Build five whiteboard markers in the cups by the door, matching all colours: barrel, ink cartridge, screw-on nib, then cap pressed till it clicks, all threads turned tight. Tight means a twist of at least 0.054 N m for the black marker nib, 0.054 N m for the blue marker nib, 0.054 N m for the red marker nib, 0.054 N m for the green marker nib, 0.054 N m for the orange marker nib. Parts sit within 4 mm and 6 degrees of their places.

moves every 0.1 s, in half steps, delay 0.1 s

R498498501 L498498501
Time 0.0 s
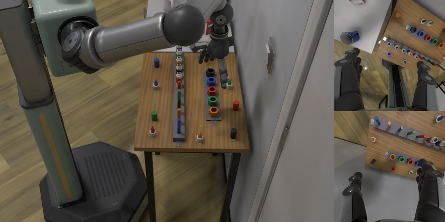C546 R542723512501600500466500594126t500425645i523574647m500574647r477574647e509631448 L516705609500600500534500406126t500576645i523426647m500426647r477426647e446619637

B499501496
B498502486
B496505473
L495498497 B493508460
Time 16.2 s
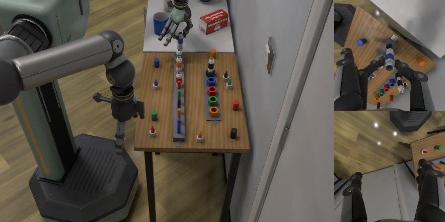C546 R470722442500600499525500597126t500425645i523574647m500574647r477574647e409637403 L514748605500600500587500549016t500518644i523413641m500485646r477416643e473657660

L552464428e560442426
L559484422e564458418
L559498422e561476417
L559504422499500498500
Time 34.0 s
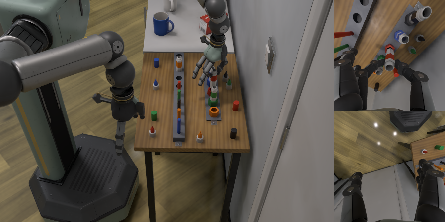C546 R470722441500600500525500597126t500425645i523574647m500574647r477574647e408637403 L546756548500600500587500549016t500518644i523422645m500485646r477422646e503655602

L499502503501500502500
L501506502499500504500
L500510500
L498512501501500502500
L498518501
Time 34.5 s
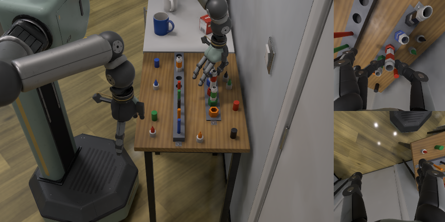C546 R470722441500600500525500597126t500425645i523574647m500574647r477574647e408637403 L546758548497600500587502549016t500518644i523422645m500485646r477422646e504657601

L498524501
L499528503
L499524503
L499516503
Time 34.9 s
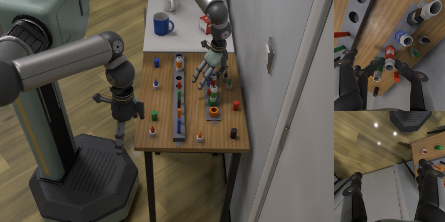C546 R470722441500600500525500597126t500425645i523574647m500574647r477574647e408637403 L546764548497600501587503549016t500518644i523422645m500485646r477422646e504661600

L499510503
hold
L496500501
hold
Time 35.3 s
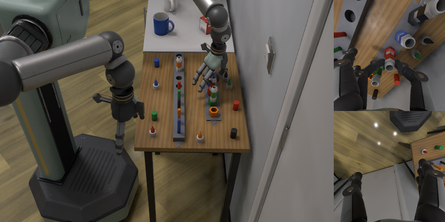C546 R470722441501600500525500597126t500425645i523574647m500574647r477574647e408637403 L546766548497600500587502549016t500518644i523422645m500485646r477422646e504661600

hold
L499498503t500487495m500520492r500499499
Lt500495499m500507498r500499500
L499496503t500501500m500500501r500500501
Lm500499500r500501500
L498496501t500501499
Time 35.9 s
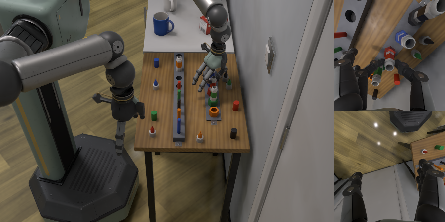C546 R470722441500600500525500597126t500425645i523574647m500574647r477574647e408637403 L546765548497600500587502549019t500520644i523422645m500483647r477420645e504661600

L498492501m500500499r500501500
L498476501t500503500m500498499
L496460506t500508500i500492496m500492499r500491495
L477450520t500512501i500486493m500487500r500487492
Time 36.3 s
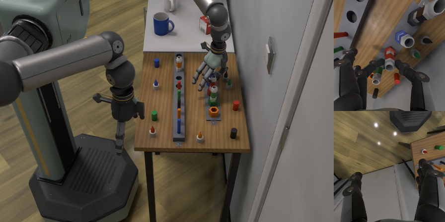C546 R470722441500600500525500597126t500425645i523574647m500574647r477574647e408637403 L546762548497600500587502549022t500521644i523422645m500482646r477422645e504659601

L456454540i500482490r500486492
L439468558499500498500t500506501i500484490r500485490
L428482570i500489492r500488491e473482593
L422490572t500501500r500491493e470488588
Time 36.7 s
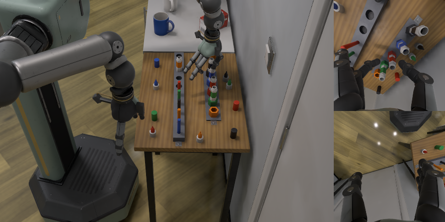C546 R470722441500600500525500597126t500425645i523574647m500574647r477574647e408637403 L536754557498600500587501549043t500531645i523403634m500470646r477405636e500653618

L420494572500500500500i500496496r500494495e465494587
L422498572e462502584
L424502571502500499500i500498498r500499499e461506576
L437508558501500497500e467510559
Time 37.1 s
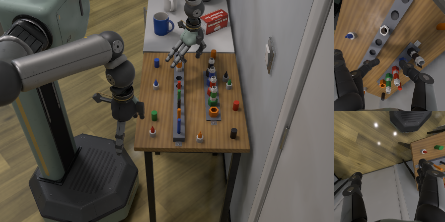C546 R470722442500600500525500597126t500425645i523574647m500574647r477574647e408637403 L520753573499600500587501549045t500532645i523399630m500470646r477398630e491653637

L454514540
L474514523
L487512513
hold
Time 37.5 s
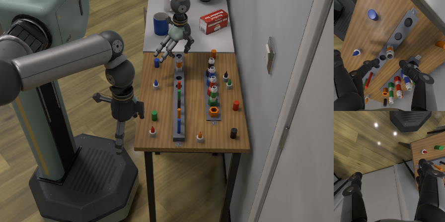C546 R470722442500600500525500597126t500425645i523574647m500574647r477574647e409637403 L511756581500600500587500549045t500532645i523397629m500470646r477398629e487655644

hold
hold
hold
hold
hold
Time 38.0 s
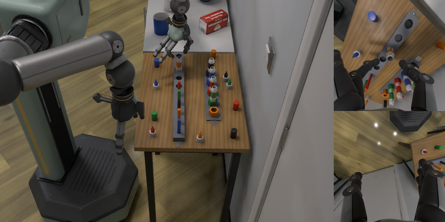C546 R470722442500600500525500597126t500425645i523574647m500574647r477574647e409637403 L511757581500600500587500549045t500532645i523397629m500470646r477398629e487655644

hold
L498514501t500497500m500503500
L501528502t500493500m500506500
L501536504t500490500m500510500
L501534502t500488500m500511500
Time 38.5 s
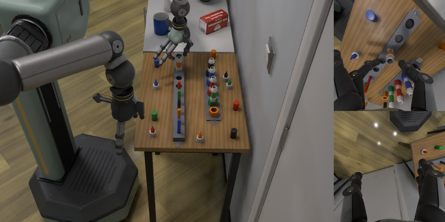C546 R470722442500600500525500597126t500425645i523574647m500574647r477574647e409637403 L512762581500600500587500549035t500527645i523397629m500474646r477398629e488658643

L498526501t500489500m500511500
L498516501t500495499i500501501m500506499r500501501
L498508501t500499500i500499500m500500501r500500499
L498502501t500496498i500501501m500506498r500501500
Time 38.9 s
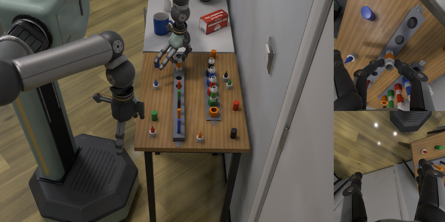C546 R470722442500600500525500597126t500425645i523574647m500574647r477574647e409637403 L512766581500600500587500549020t500520645i523397629m500482646r477398630e489660643

Lt500489496i500504503m500516494r500504504
Lt500482493i500507506m500527488r500505504
Lt500481492i500507506m500527487r500506505
Li500506504r500506505
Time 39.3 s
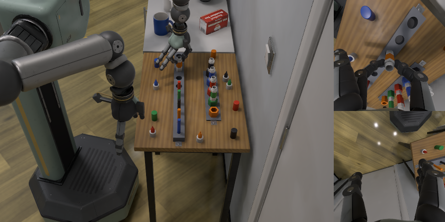C546 R470722442500600500525500597126t500425645i523574647m500574647r477574647e409637403 L512766581500600500587500549016t500518644i523405636m500484646r477403634e489660643

L498496501i500504503r500507505
L498486501i500504502r500507504
L498474501i500505503r500507504
L498460501i500504502r500507504
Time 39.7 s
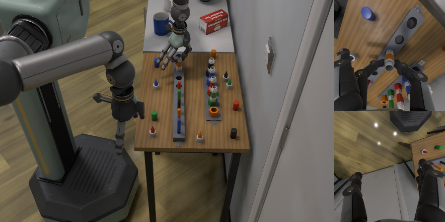C546 R470722442500600500525500597126t500425645i523574647m500574647r477574647e409637403 L512764582500600500587500549016t500518644i523411640m500484646r477411639e489659643

L499448496i500506503r500507504e494470500
L509428482e499460490
L520416464i500506503r500506503e508454472
L531424441i500506503r500506503
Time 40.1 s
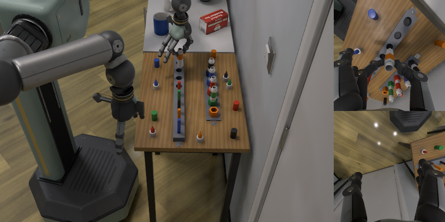C546 R470722442500600499525500597126t500425645i523574647m500574647r477574647e409636403 L514749578500600500587500549016t500518644i523417642m500484646r477418643e488651641

L540442424
L545460412e535462407
L546474409e532462397
L549480406e529474396
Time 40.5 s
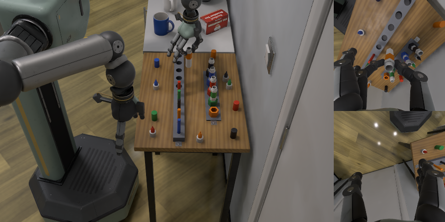C546 R470722442500600499525500597126t500425645i523574647m500574647r477574647e409637403 L524740559500600501587500549016t500518644i523421645m500484646r477422645e495643622

L549486406e527490395
L549492406
L550496408
L548506409
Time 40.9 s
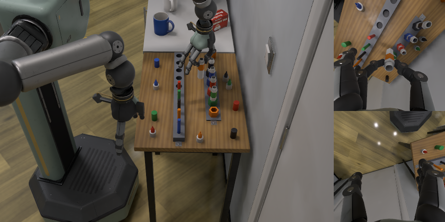C546 R470722441501600500525500597126t500425645i523574647m500574647r477574647e408637403 L535738538499600501587500549016t500518644i523421645m500484646r477422645e500642599

L547520411
L540544424
L535562438
L522568463
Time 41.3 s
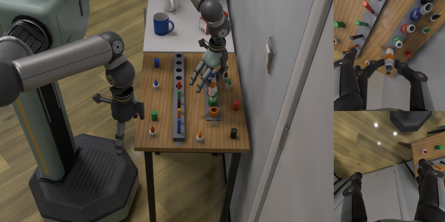C546 R470722441501600500525500597126t500425645i523574647m500574647r477574647e408637403 L544747520499600501587500549016t500518644i523421645m500484646r477422645e501651577

L510558486
L502538499
L499520503
L499506503
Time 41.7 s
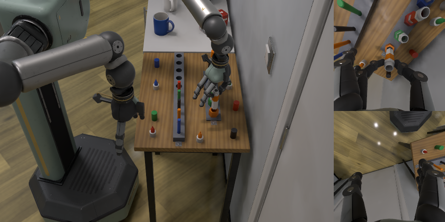C546 R470722442501600500525500597126t500425645i523574647m500574647r477574647e408637403 L546756518500600500587500549016t500518644i523421645m500484646r477422645e502658573

hold
hold
hold
hold
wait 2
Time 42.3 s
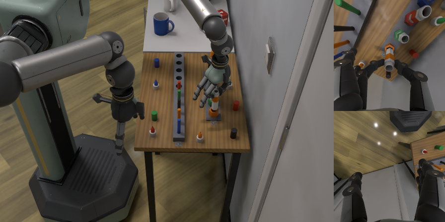C546 R470722441500600500525500597126t500425645i523574647m500574647r477574647e408637403 L546756518500600500587500549016t500518644i523421645m500484646r477422645e502658573

hold
hold
L497498505
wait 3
L499502503499500503500
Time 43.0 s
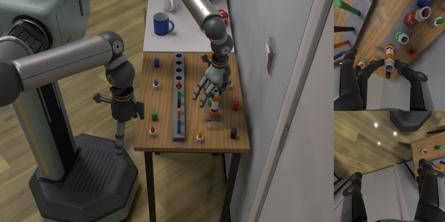C546 R470722441500600500525500597126t500425645i523574647m500574647r477574647e408637403 L546756518500600500587500549016t500518644i523421645m500484646r477422645e502658574

L499506504499500504500
L497510505
L497512503499500503500
L499518503
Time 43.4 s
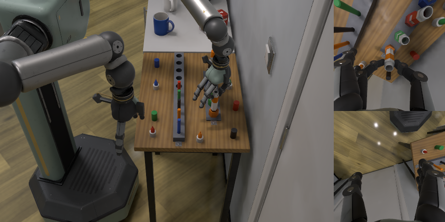C546 R470722441500600500525500597126t500425645i523574647m500574647r477574647e408637403 L545759518497600500587502549016t500518644i523421645m500484646r477422645e502660573

L499524503
L497528503
L499524503
L499516503
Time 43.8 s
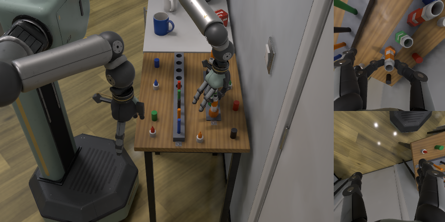C546 R470722441500600500525500597126t500425645i523574647m500574647r477574647e408637403 L546764519497600500587503549016t500518644i523421645m500484646r477422645e502663572

L497510503
hold
hold
L499498503t500487496i500501500m500521491
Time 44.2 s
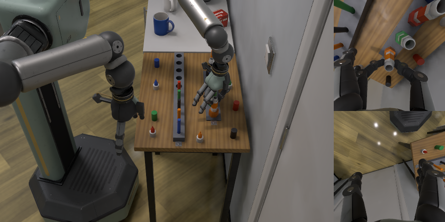C546 R470722441501600500525500597126t500425645i523574647m500574647r477574647e408637403 L546766519497600500587503549016t500517644i523421645m500484646r477422645e502664572

Lt500496499m500507498
L499496503t500501500i500499500m500499500
Li500499500
L497496503
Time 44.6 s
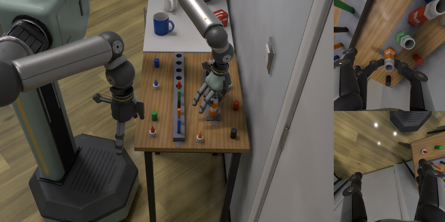C546 R470722441500600500525500597126t500425645i523574647m500574647r477574647e408637403 L546766519497600500587503549019t500519644i523421645m500482646r477422645e502664572

L497492503t500501499m500500499
L499474503t500503500m500498500
L494456500t500507500i500492496m500493500r500492496
L472448490t500508500i500486492m500493500r500484491
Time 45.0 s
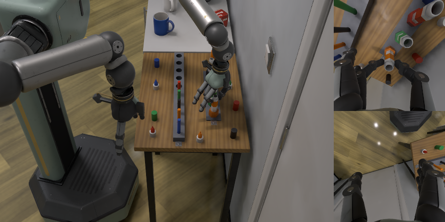C546 R470722441500600500525500597126t500425645i523574647m500574647r477574647e408637403 L545761518497600500587503549024t500522644i523420644m500480646r477421644e502661573

L445450480501502497500t500506500i500486492r500483490
L421466469501504497500i500487491m500498500r500484490
L405482461t500501501i500490492r500490492
L398492459499504498500i500492493r500493494
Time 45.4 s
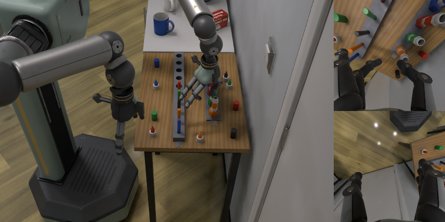C546 R470722441501600500525500597126t500425645i523574647m500574647r477574647e408637403 L530753512499600500588501547035t500527644i523404635m500475646r477402633e502655575

L403498460i500494495r500496496e494492483
L418506468500502500500e494500477
L441512479500502500500i500498498r500498499
L465516488500502500500
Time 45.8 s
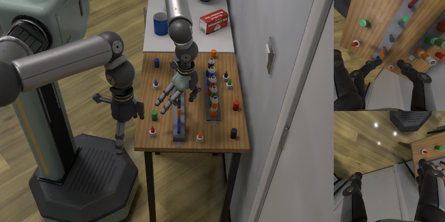C546 R470722441501600500525500597126t500425645i523574647m500574647r477574647e408637403 L514754505500600500589500546035t500527645i523398630m500475646r477398630e501654573

L486512496
L494506500
hold
hold
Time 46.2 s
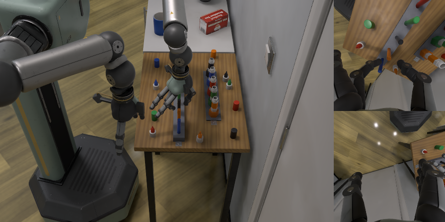C546 R470722441500600500525500597126t500425645i523574647m500574647r477574647e409637403 L510756503500600500589500545035t500527645i523398629m500475646r477397629e501656571

L499498503
hold
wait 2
L499508503t500496500m500503501
L497516503t500492500m500506501
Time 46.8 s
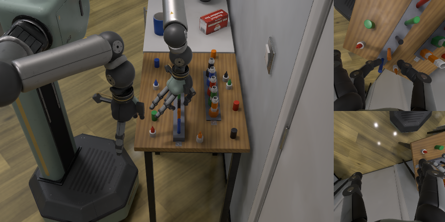C546 R470722441501600500525500597126t500425645i523574647m500574647r477574647e408637403 L510757503500600500589500545034t500527645i523398629m500475646r477397629e501657571

L496520501t500489500m500509500
L498520501t500488500m500511500
L499516503t500498499m500504499
L499512503t500494498i500501502m500509497r500501501
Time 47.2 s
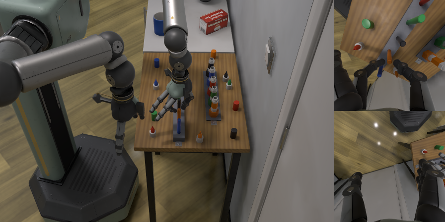C546 R470722441500600500525500597126t500425645i523574647m500574647r477574647e408637403 L510761503500600500589500545015t500517645i523398629m500484647r477397629e501659570

Lt500497500i500499500m500502500r500500499
Lt500499500m500500501
Lt500497499i500502502m500505499r500501500
Lt500493497i500505504m500513494r500502502
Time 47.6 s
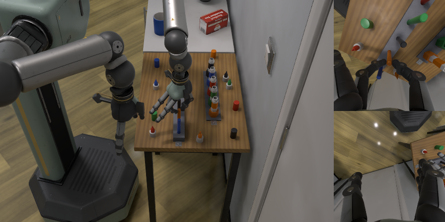C546 R470722441501600500525500597126t500425645i523574647m500574647r477574647e408637403 L510762503500600500589500545011t500515645i523398629m500486647r477401632e501660570

Lt500490495i500508506m500516492r500504503
Li500507506m500514494r500505504
L497496503t500489496i500506505m500514494r500506505
L497488503i500507505r500507505
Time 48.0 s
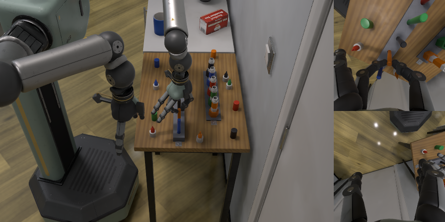C546 R470722441500600500525500597126t500425645i523574647m500574647r477574647e408637403 L510762503500600500589500545007t500513644i523405635m500488645r477406636e501660570

L499478503r500505503
L499466503m500515494
L501454502i500505503
L508434506i500506503r500497498
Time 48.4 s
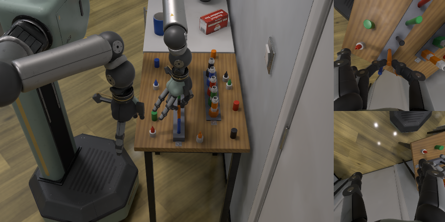C546 R470722441500600500525500597126t500425645i523574647m500574647r477574647e408637403 L510755503500600500589500545007t500513644i523411640m500488646r477415643e501656572

L518420511e487440506
L540420521t500491496i500505502e482430508
L557436528500502500500i500505502e487450511
L574454533i500505502
